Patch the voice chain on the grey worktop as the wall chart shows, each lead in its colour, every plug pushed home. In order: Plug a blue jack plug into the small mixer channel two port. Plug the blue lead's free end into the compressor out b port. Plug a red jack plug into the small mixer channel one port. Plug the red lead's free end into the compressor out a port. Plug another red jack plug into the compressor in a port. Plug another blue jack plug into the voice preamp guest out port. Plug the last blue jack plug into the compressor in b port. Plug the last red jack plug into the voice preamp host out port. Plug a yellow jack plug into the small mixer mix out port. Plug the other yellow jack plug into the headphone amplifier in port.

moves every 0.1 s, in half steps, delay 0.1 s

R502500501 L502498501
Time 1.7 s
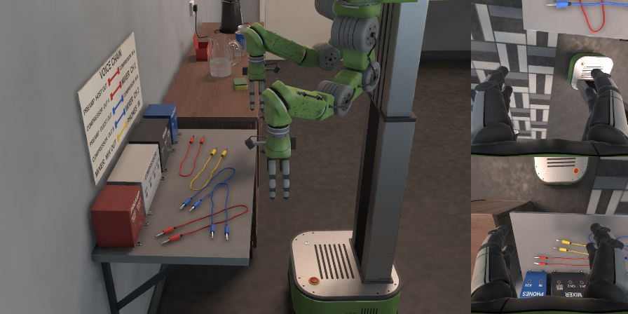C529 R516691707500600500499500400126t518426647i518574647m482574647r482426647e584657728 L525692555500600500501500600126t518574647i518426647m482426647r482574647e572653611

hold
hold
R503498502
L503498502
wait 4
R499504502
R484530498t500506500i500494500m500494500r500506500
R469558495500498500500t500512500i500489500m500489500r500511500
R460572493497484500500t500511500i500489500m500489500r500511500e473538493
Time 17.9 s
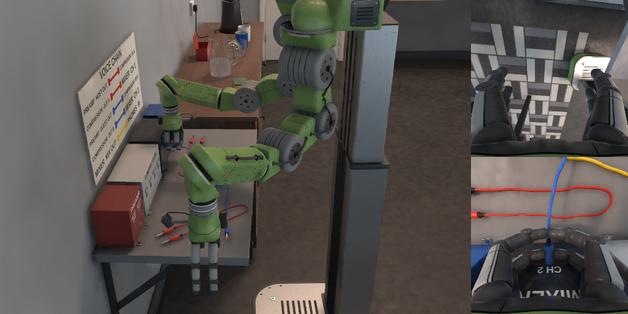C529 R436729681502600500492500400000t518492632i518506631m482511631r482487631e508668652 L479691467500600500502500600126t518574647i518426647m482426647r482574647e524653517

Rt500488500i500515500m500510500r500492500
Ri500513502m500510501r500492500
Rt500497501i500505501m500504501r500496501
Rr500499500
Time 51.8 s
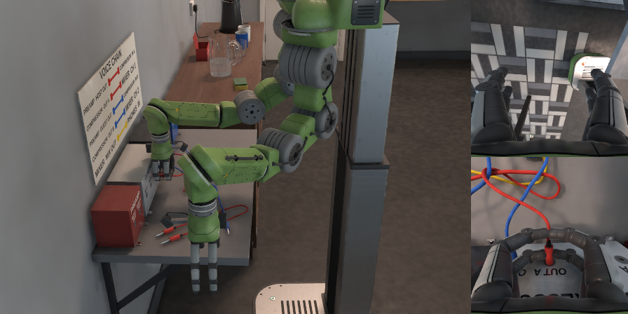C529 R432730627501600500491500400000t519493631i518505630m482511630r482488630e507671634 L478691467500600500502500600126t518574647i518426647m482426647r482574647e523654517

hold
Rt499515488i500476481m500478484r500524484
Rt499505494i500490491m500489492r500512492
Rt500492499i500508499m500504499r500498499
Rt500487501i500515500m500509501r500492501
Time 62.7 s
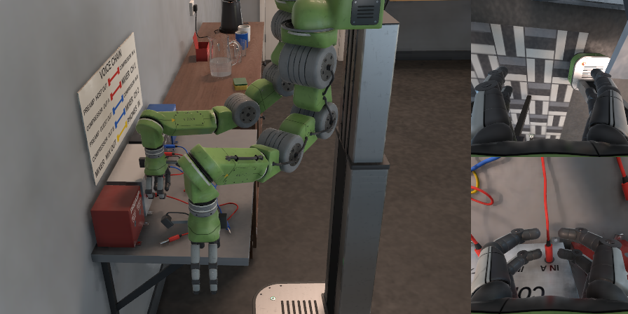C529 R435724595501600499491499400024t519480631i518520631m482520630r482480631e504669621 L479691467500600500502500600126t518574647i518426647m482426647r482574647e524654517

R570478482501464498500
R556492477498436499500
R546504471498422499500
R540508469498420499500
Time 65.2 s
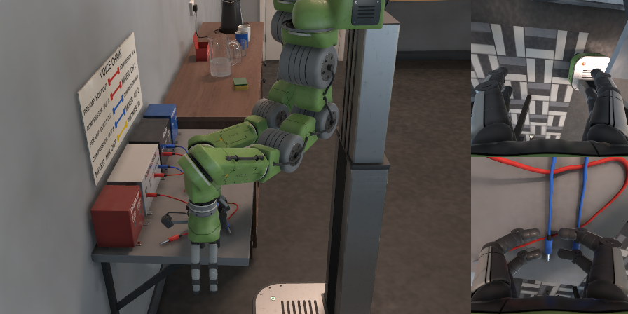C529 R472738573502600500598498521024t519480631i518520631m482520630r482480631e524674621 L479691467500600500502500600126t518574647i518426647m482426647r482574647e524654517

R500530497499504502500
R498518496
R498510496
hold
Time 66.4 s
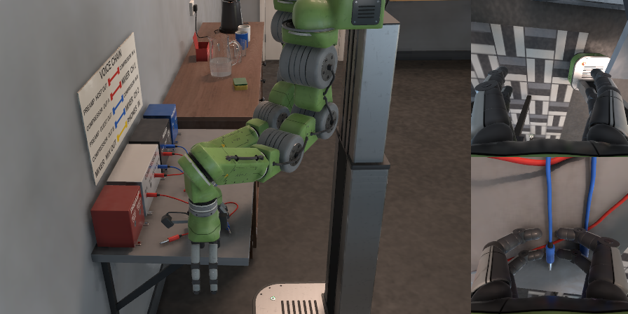C529 R472743573499600499599501516018t519483631i518517631m482517630r482482630e525676621 L479691467500600500502500600126t518574647i518426647m482426647r482574647e524654517

Rt500503500i500495500m500495500r500504501
Rt500503500i500495500m500495500r500504500
Rt500503500i500495500m500495500r500505500
Rt500503500i500495500m500501500r500500501
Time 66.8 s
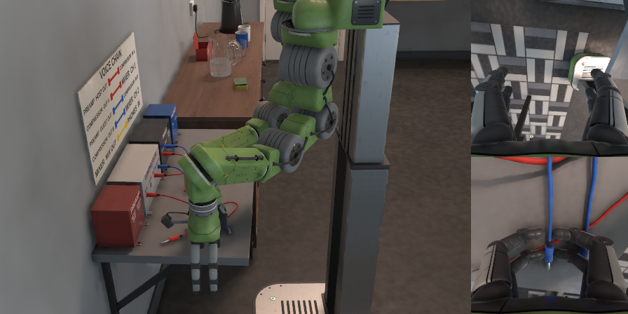C529 R472743572499600499599501516008t519487631i518512631m482512631r482485630e525676621 L479691467500600500502500600126t518574647i518426647m482426647r482574647e524654517

Rt500504500i500495500r500499500
Rt500504500i500495500r500500499
Rt500504500i500494500
Rt500501499i500498498m500498499
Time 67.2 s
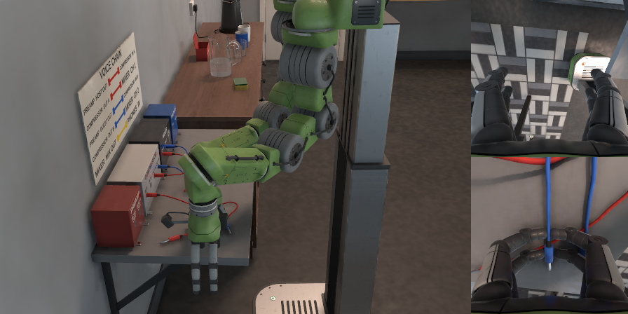C529 R472743572500600499599501516001t519491631i518507632m482513631r482484630e525676621 L479691467500600500502500600126t518574647i518426647m482426647r482574647e524654517

Rt500508494i500487491m500487493r500512495
Rt500515488i500478482m500478486r500521488
Rt500518486i500473477m500475481r500526483
Ri500473479m500476482r500524484
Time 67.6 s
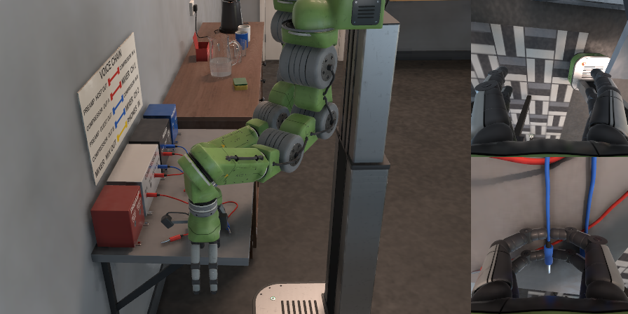C529 R472744572500600499599500516000t519492630i518507630m482510629r482486629e525676621 L479691467500600500502500600126t518574647i518426647m482426647r482574647e524654517

hold
Ri500474481
Rr500523486
R500500497
R500482497
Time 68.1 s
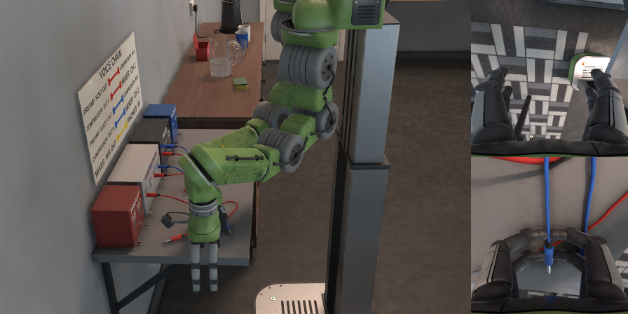C529 R472744573500600499599500516000t519492629i518506629m482510629r482487628e525676621 L479691467500600500502500600126t518574647i518426647m482426647r482574647e524654517

R498462496500508500500
R496446495500530500500
R494442495500552500500
R485448494501568498500t499516489
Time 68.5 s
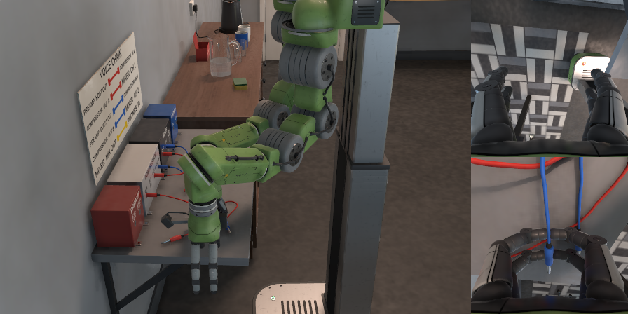C529 R472736573500600499600500506000t519492629i518506629m482510629r482487628e526674622 L479691467500600500502500600126t518574647i518426647m482426647r482574647e524654517

R475458494501578498500
R461468492503580500500
R454480492503580500500
R450490491500580500500
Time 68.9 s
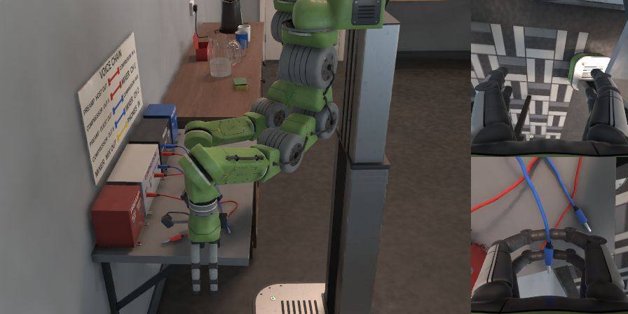C529 R467726572500600499589500454000t518492629i518506629m482510629r482487628e522672619 L479691467500600500502500600126t518574647i518426647m482426647r482574647e524654517

R447494491500580500500
R447496491500580500500
R447498491500580500500
R447504491500580500500
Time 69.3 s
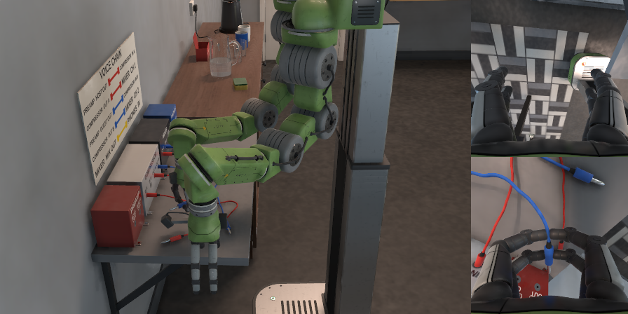C529 R456723571500600500547500412000t518492629i518506629m482510629r482487628e514670614 L479691467500600500502500600126t518574647i518426647m482426647r482574647e524654517

R446512493502572501500
R448526494500552503500
R454536496499532502500m500476483
R465536497
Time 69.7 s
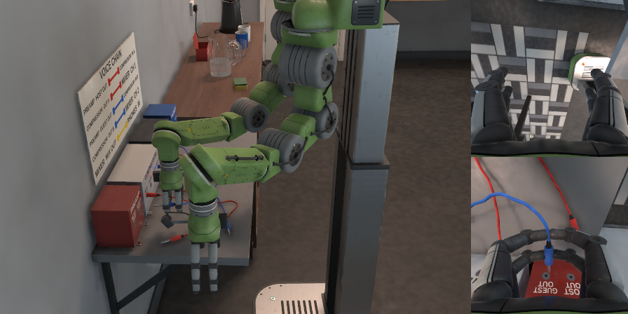C529 R445725570500600501499501400000t518492629i518506629m482510629r482487628e506668610 L479691467500600500502500600126t518574647i518426647m482426647r482574647e524654517

R478528496
R490518497
hold
hold
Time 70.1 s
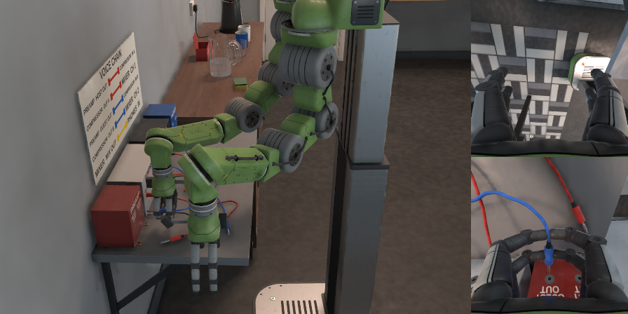C529 R440730571500600500493500400000t518492629i518506629m482510629r482487628e502667610 L479691467500600500502500600126t518574647i518426647m482426647r482574647e524654517

hold
R496504495
R486508495501498506500
R475510497502496511500
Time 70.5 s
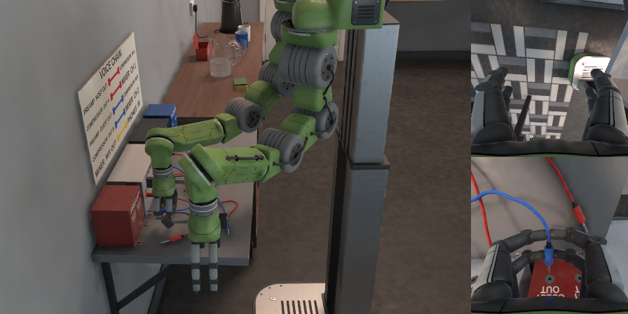C529 R440730571499600500493500400000t518492629i518506629m482510629r482487628e502668610 L479691467500600500502500600126t518574647i518426647m482426647r482574647e524654517

R472510497
R472506497499500504500
R472504497
R470504498
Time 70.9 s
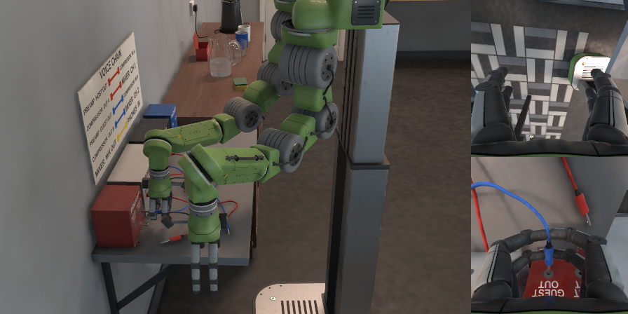C529 R435731571494600500495500400000t518492629i518506629m482510629r482487628e501667609 L479691467500600500502500600126t518574647i518426647m482426647r482574647e524654517

R466504495
R465506497r500523485
R462502497
R462502497
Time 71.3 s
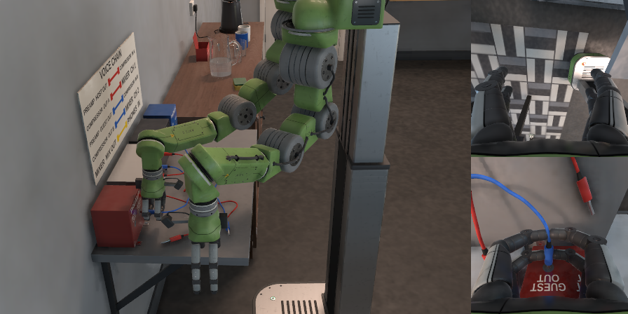C529 R430732571495600500495500400000t518492629i518506629m482510629r482487628e497664608 L479691467500600500502500600126t518574647i518426647m482426647r482574647e524654517

R465502497
R476502495
R491502496
R499500494r500523486
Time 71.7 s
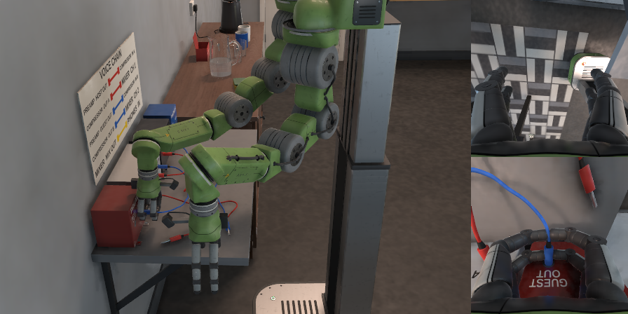C529 R427732571494600500495500400000t518492629i518506629m482510629r482487628e494662607 L479691467500600500502500600126t518574647i518426647m482426647r482574647e524654517

hold
R497502493
hold
hold
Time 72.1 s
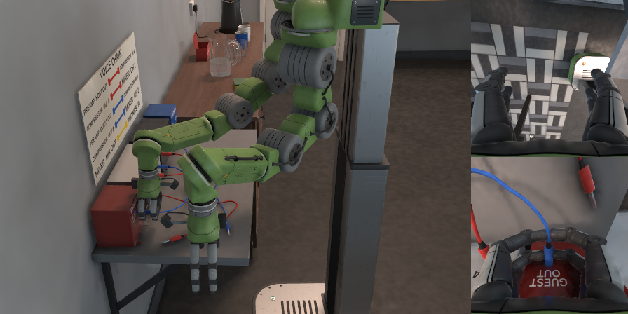C529 R427731571494600500495499400000t518492629i518506629m482510629r482487628e495663607 L478691467500600500502500600126t518574647i518426647m482426647r482574647e524654517

Rt501514491i500477483m500479485r500521487
Rt501504497i500490493m500490494r500511495
Rt500492501i500507500m500505500r500498501
Rt500489501i500514501m500510501r500494502
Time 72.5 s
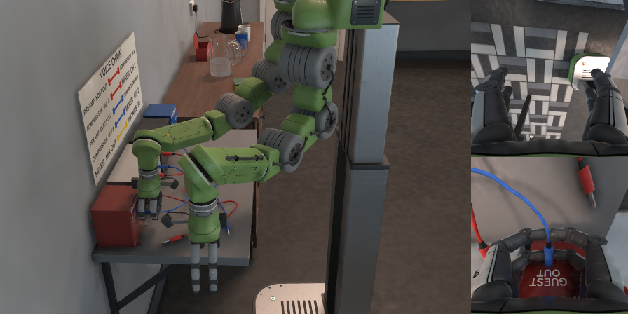C529 R427731571494600500495499400000t519491629i518506629m482510629r482486629e495663607 L479691467500600500502500600126t518574647i518426647m482426647r482574647e524654517

Rt500488502i500516501m500511501r500493502
R498506496t500494501i500510501m500507501r500494501
Ri500503501m500502501r500498501
Rt500501500
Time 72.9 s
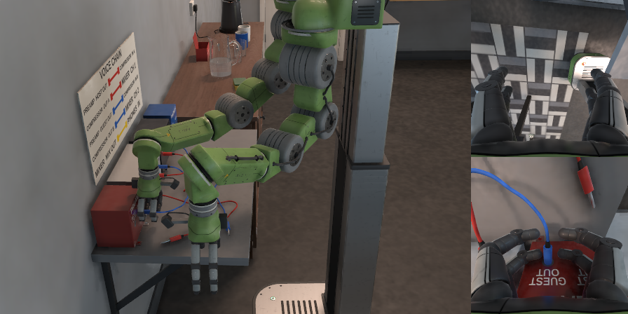C529 R428731571494600500495499400026t518479630i518521630m482521630r482479630e495663607 L479691467500600500502500600126t518574647i518426647m482426647r482574647e524654517

R504496495i500499500r500501500
R516478495
R541466495501496498500
R572466493501490498500
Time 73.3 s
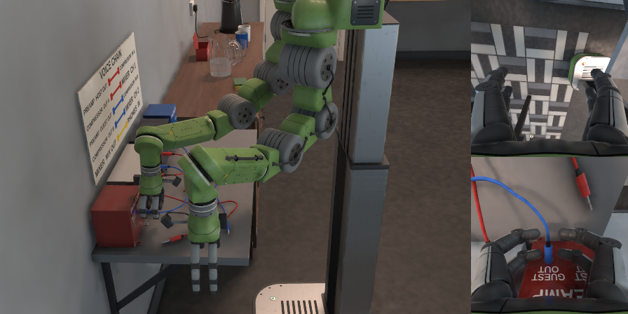C529 R432726571494600500496499400024t518480630i518520631m482520631r482480631e499665609 L479691467500600500502500600126t518574647i518426647m482426647r482574647e524654517

R586474493501472498500
R583488498502442497500
R575500502502422497500
R572508503504414495500
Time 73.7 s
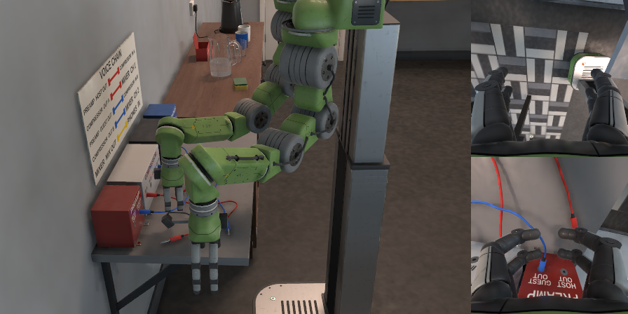C529 R448722571494600498525500403024t518480630i518520630m482520631r482480631e509670613 L479691467500600500502500600126t518574647i518426647m482426647r482574647e524653517

R569510503504412495500
R570512502502412497500
R570512502502414497500
R570510502504414498500
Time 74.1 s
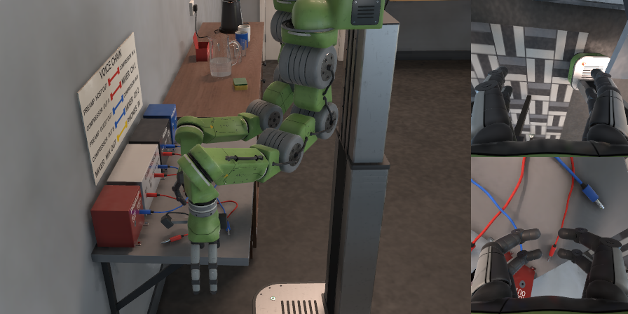C529 R463723573497600497578500437024t518480630i518520630m482520631r482480631e519673618 L479691467500600500502500600126t518574647i518426647m482426647r482574647e524654517

R569512503504414498500
R569518503504414498500
R564528504504428498500
R556540504504450498500e554502559 Le515496538
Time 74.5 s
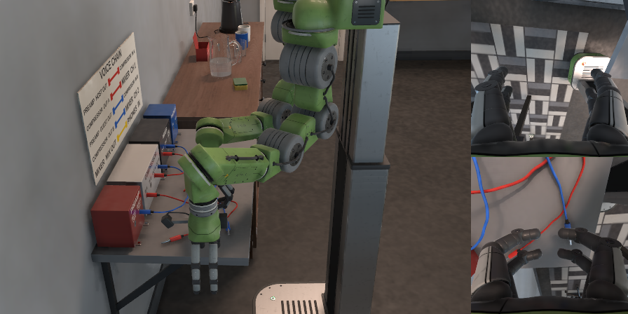C529 R478725574499600499600501495024t518480630i518520630m482520631r482480631e528674624 L479691467500600500502500600126t518574647i518426647m482426647r482574647e524654517

R543546502501474498500
R528540498
R517528497500498500500
R507516497
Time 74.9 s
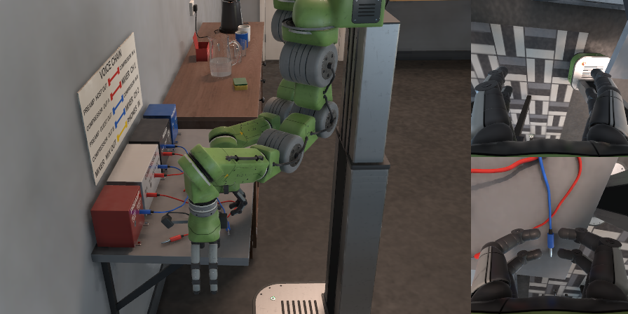C529 R486733575500600499599500512024t518480630i518520630m482520631r482480631e534675628 L479691467500600500502500600126t518574647i518426647m482426647r482574647e524654517

hold
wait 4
R500506497
hold
hold
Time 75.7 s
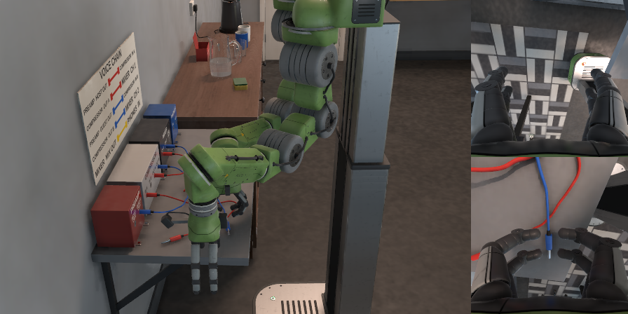C529 R487734575500600499599500513024t518480630i518520630m482520631r482480631e535676629 L479691467500600500502500600126t518574647i518426647m482426647r482574647e524654517

hold
R498516496500502507500
R498528496498502513500
R500536497498500516500
R501538496499500514500
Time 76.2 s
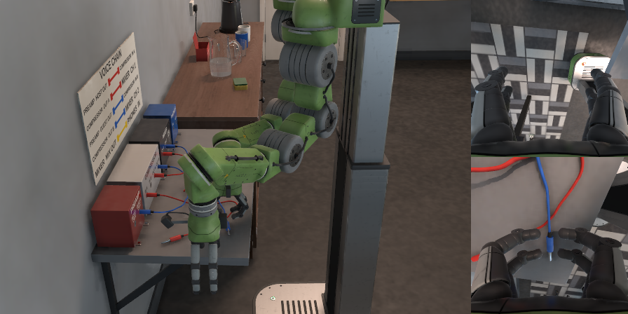C529 R486736575495600499599505512024t518480630i518520630m482520631r482480631e536677630 L479691467500600500502500600126t518574647i518426647m482426647r482574647e524654517

R499534494499502509500
R499530494
R500520497499500502500
hold
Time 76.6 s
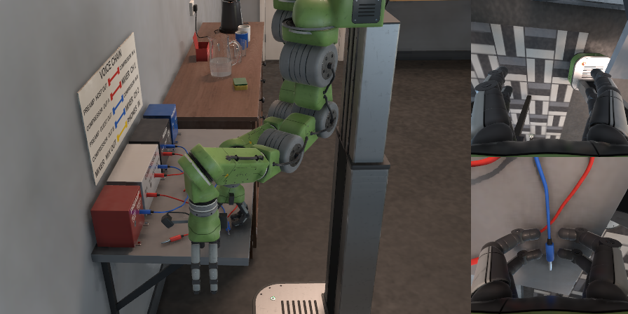C529 R486743575488599498599512511024t518480630i518520630m482520631r482480631e538679632 L479691467500600500502500600126t518574647i518426647m482426647r482574647e524654517

hold
hold
Rt500504500i500495500m500495500r500505500
hold
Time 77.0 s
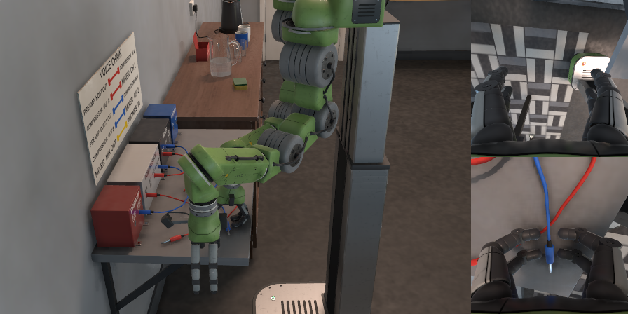C529 R486743575488599498599512511023t518480630i518520630m482520631r482480631e538679632 L479691467500600500502500600126t518574647i518426647m482426647r482574647e524654517

Rt500504500i500495500m500495500r500505500
Rt500503500i500495500m500495500r500505500
Rt500503500i500495500m500495500r500505500
Rt500503500i500495500m500495500r500505500
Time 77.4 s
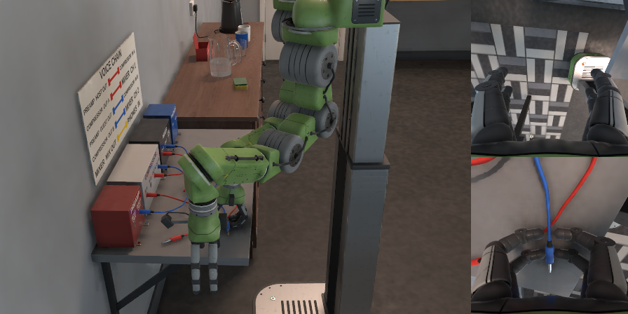C529 R486743575488599498599512511012t518485630i518513630m482513631r482486631e538679632 L479691467500600500502500600126t518574647i518426647m482426647r482574647e524654517

Rt500504500i500495500m500500499r500500499
Rt500504500i500495500m500501499
Rt500504500i500495500r500500499
Rt500504500i500495500
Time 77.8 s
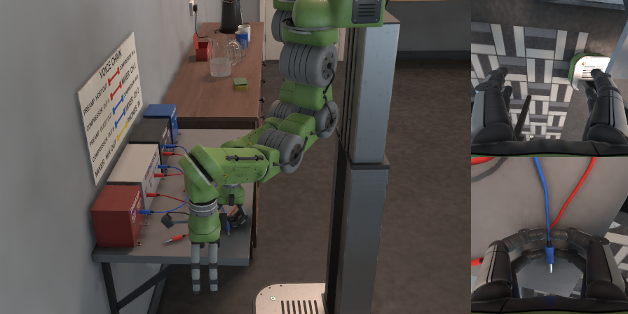C529 R486743575488599498599512511002t519489630i518508631m482514631r482486631e538679632 L479691467500600500502500600126t518574647i518426647m482426647r482574647e524654517

Rt500504500i500495500
Rt500499500i500494500
Rt500506496i500489493m500489495r500511495
Rt500514490i500480484m500480487r500520487
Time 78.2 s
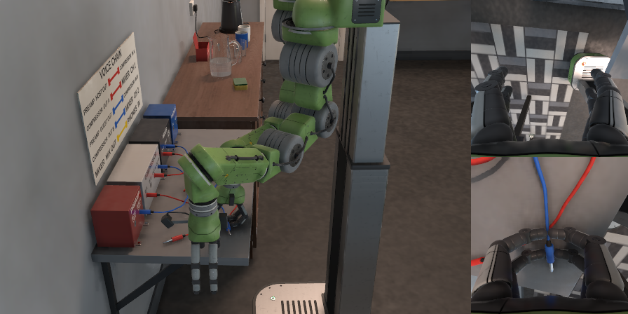C529 R486743575488599498599512511000t519489631i518505632m482514630r482486631e538679632 L479691467500600500502500600126t518574647i518426647m482426647r482574647e524654517

Rt500519486i500474477m500474481r500526481
hold
hold
Rt500518487
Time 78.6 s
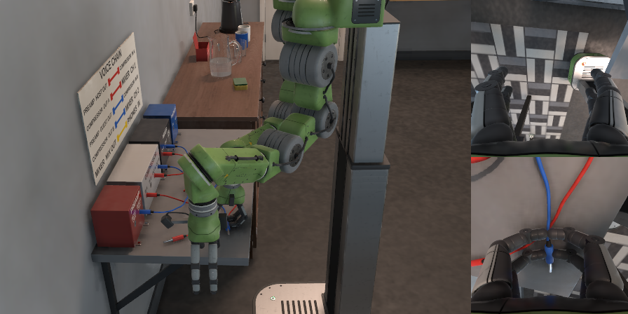C529 R486743575488599498599512511000t519491630i518505630m482511630r482487630e538679632 L479691467500600500502500600126t518574647i518426647m482426647r482574647e523654517

hold
hold
R500486497
R500462497501504498500
R493434500501522498500t500518486m500475482r500527481
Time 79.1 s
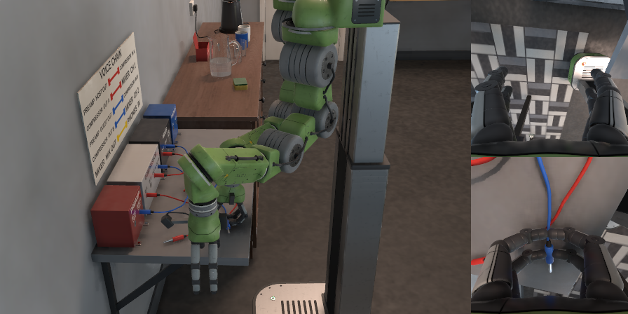C529 R486741575488599498599512511000t519491631i518505631m482511630r482487630e538679632 L479691467500600500502500600126t518574647i518426647m482426647r482574647e524654517

R485422507500544497500
R468432524501564496500
R451452541500578493500
R438470551499584494500m500474481
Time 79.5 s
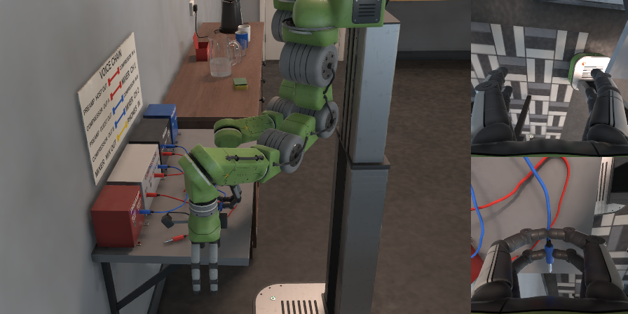C529 R482726579490600501596510476000t519492631i518505631m482511630r482488630e536675631 L479691467500600500502500600126t518574647i518426647m482426647r482574647e524654517

R433482555499584494500
R432492559499584494500r500527480
R432496559498582496500i500473478
R432500559497582498500
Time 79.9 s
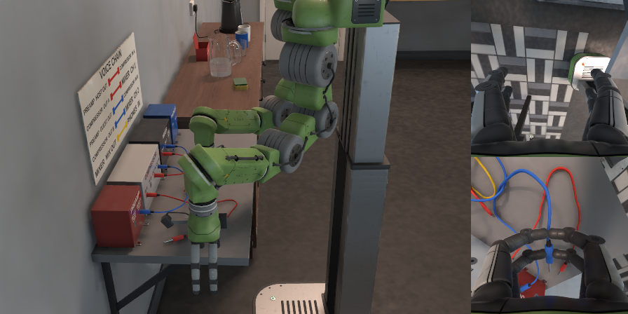C529 R468722592497600503565505424000t519492631i518505631m482511630r482488630e530674629 L479691467500600500502500600126t518574647i518426647m482426647r482574647e524654517

R432502559497582498500
R432508559496580499500
R434516553497574500500
R442528539499550502500
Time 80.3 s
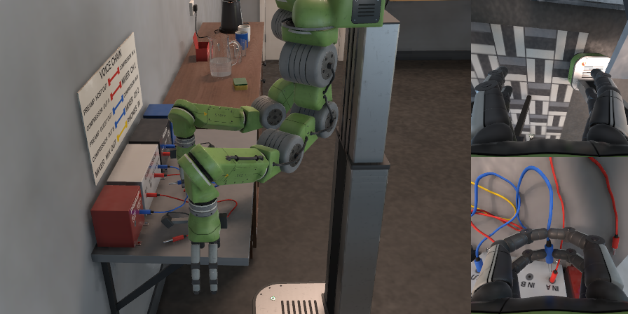C529 R454722605500600500510500401000t519492631i518505631m482511630r482488630e523675630 L479691467500600500502500600126t518574647i518426647m482426647r482574647e524654517

R452538522499524502500
R467538508
R477530501
R490516497
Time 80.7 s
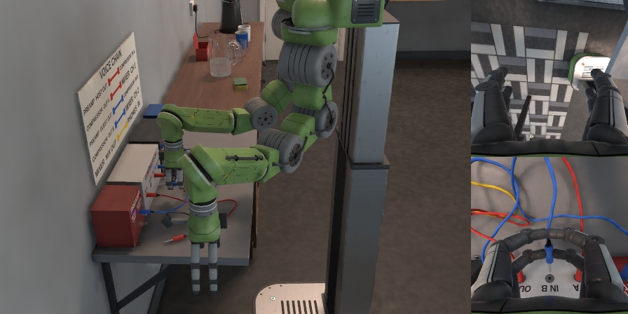C529 R445729610500600500493500400000t519492631i518505631m482511630r482488630e516676630 L479691467500600500502500600126t518574647i518426647m482426647r482574647e524654517

hold
hold
hold
hold
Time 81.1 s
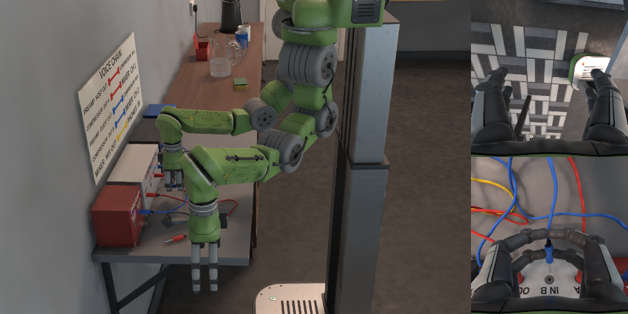C529 R444730610499600500493500400000t519492631i518505631m482511630r482488630e516676630 L479691467500600500502500600126t518574647i518426647m482426647r482574647e524654517

hold
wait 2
R487498498502502501500
R476496500500504503500
R473498500500502503500
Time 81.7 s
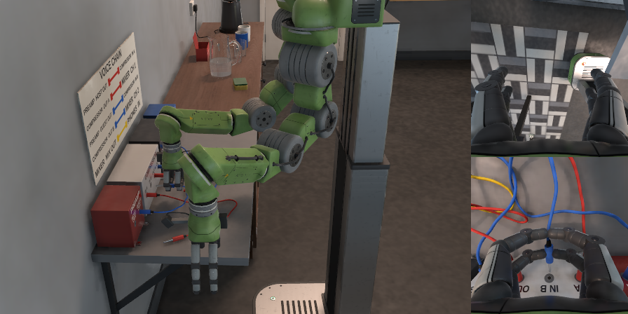C529 R442730610499600500493500400000t519492631i518505631m482511630r482488630e515676630 L479691467500600500502500600126t518574647i518426647m482426647r482574647e524654517

R476502500
R473502500
R473502500
R471500499
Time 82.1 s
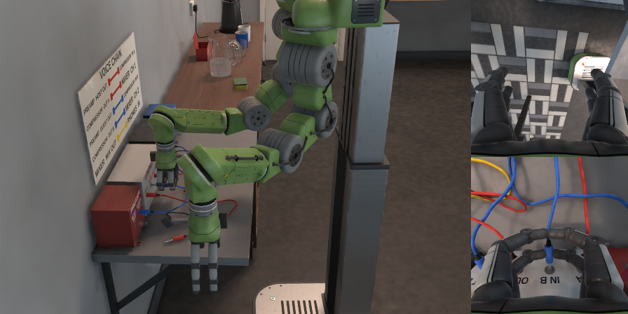C529 R436729611498600500492500400000t519492631i518505631m482511630r482487631e511675629 L479691467500600500502500600126t518574647i518426647m482426647r482574647e524654517

R468500499
R467500498
R466498500500500503500
R470500500
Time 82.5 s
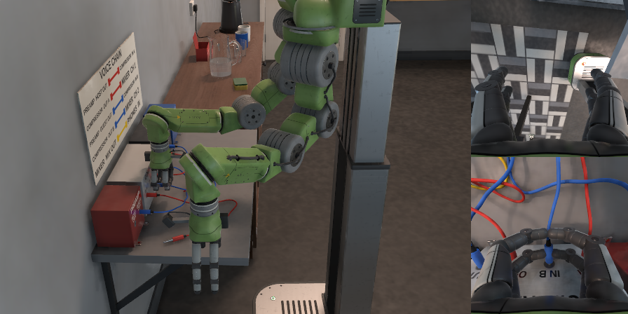C529 R432730611498600500492500400000t519492631i518505631m482510630r482487631e506673628 L479691467500600500502500600126t518574647i518426647m482426647r482574647e524654517

hold
R492498497
R500498497
R501500496
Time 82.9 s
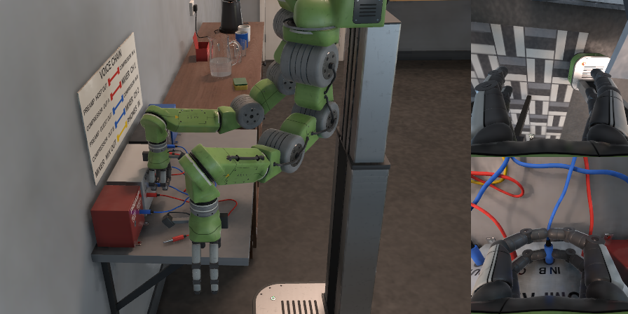C529 R431730611498600500492500400000t519492631i518505631m482510630r482487631e505672628 L479691467500600500502500600126t518574647i518426647m482426647r482574647e524654517

hold
hold
hold
hold
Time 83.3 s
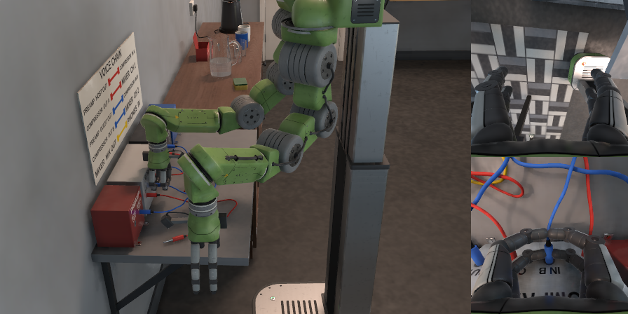C529 R431730611498600500492500400000t519492631i518505631m482510630r482487631e505673628 L479691467500600500502500600126t518574647i518426647m482426647r482574647e524654517

Rt500512490i500482485m500482486r500520486
Rt500499497i500500496m500497496r500506496
R500500497t500489501i500513500m500508500r500494500
Rt500488501i500516500m500510500r500492500
Rm500511501r500492500
